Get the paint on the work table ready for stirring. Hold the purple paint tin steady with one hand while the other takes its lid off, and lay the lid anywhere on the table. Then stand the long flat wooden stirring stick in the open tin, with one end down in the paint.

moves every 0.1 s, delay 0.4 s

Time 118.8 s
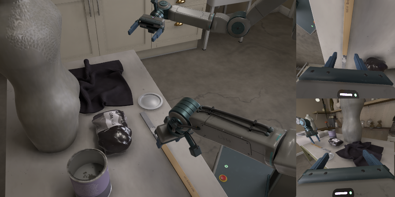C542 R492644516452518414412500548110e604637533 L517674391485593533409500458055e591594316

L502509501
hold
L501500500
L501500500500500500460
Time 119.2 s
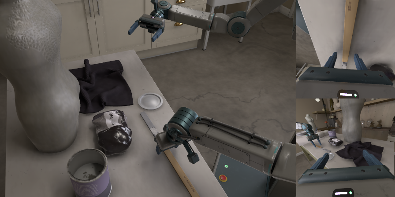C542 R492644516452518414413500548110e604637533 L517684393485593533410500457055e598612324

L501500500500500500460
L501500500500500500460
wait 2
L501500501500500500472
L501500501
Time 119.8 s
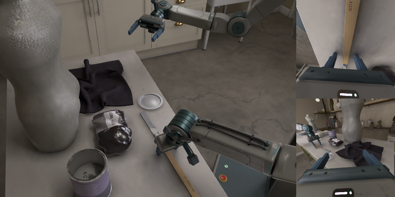C542 R492644516452518414412500548110e604637533 L517686393485593533409500457055e599615325

hold
hold
hold
hold
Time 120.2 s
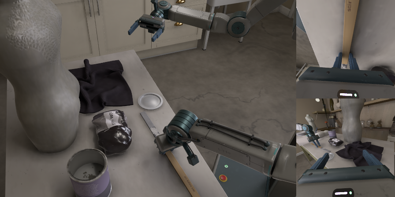C542 R492644516452518414412500548110e603637533 L517686393485593532409500457021e599615325

hold
L501489500
L500478500
L497463497498501500500
L492454494497504501500
L482447486493508502500
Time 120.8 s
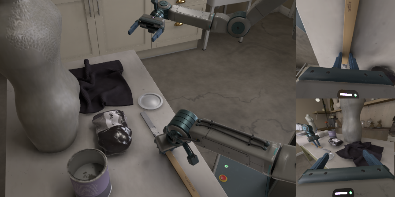C542 R492644516452518414412500548110e603637533 L517686393485593532409500458021e599615325

L472444479489512503500
L464443474486515503500
L460442471485517504500
L459442470484518504500
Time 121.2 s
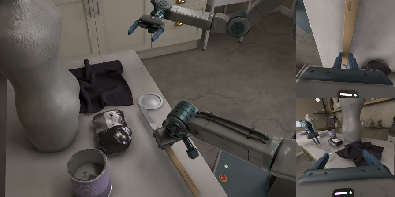C542 R492644516452518414412500548110e603637533 L516676392485594531409499459021e593604320

L459442469484518504500
L458443468483518504500
L457445467483518505500
L455448466482519505500
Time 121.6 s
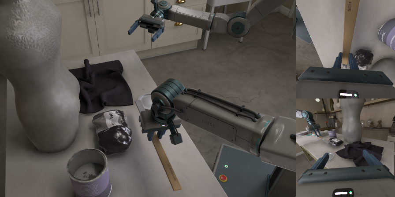C542 R492644516452518414412500548110e604637533 L504657384486597520404491475021e582588317

L453452466482520505500
L452456466481520505500
L451459466481520505500
L451463466481520505500
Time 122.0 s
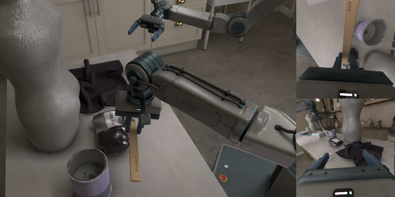C542 R492644516452518414413500548110e604637533 L489637373484599504401484499021e574591322

L450466466481520505500
L450469466480520505500
L449471466480520505500
L449472467480521506500
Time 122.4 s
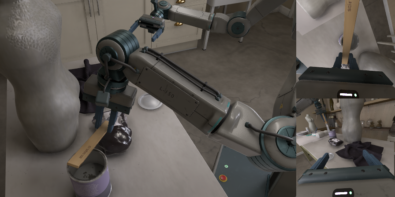C542 R492644516452518414413500548110e604637533 L471622361477597488406481527021e562600334

L449473467480521506500
L450473468481520506500
L453475470482519505500
L462479476485516504500
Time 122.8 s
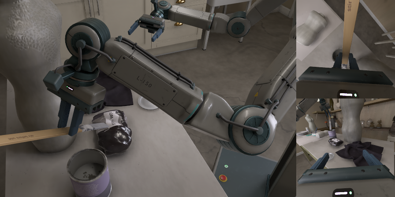C542 R492644516452518414413500548110e604637533 L453611349468591474416485552021e550602346

L472484483488512504500
L484490491492507503500
hold
L499497500
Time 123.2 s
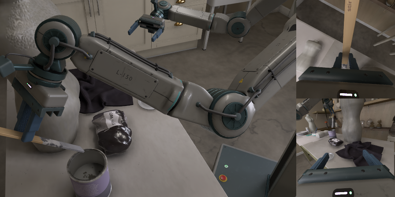C542 R492644516452518414413500548110e604637533 L435602337455582465432494573021e541598354

hold
hold
L506508504
L511519508
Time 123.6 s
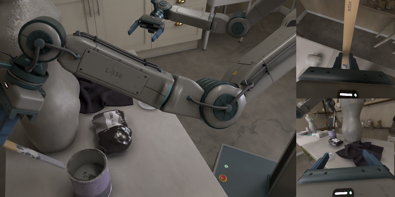C542 R492644516452518414413500548110e604637533 L428598333449577462441500580021e538595358

L517531511
L520537513
L521541514
L522542515
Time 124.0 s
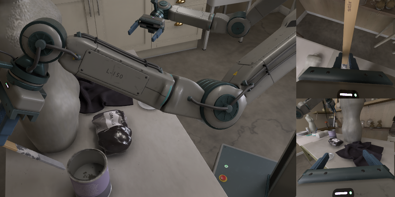C542 R492644516452518414412500548110e604637533 L428600333448577462441500580021e538596357

L522543515
L522542516
L520540515
L518537513501500499500
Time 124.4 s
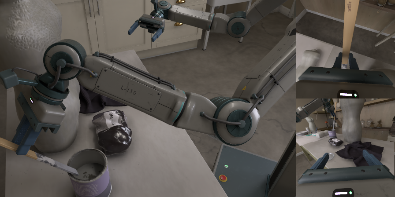C542 R492644516452518414412500548110e604637533 L434613337448576461441500580021e546604352

L515531510
L512526508502500498500
L509521506502501498500
L508519505502500498500
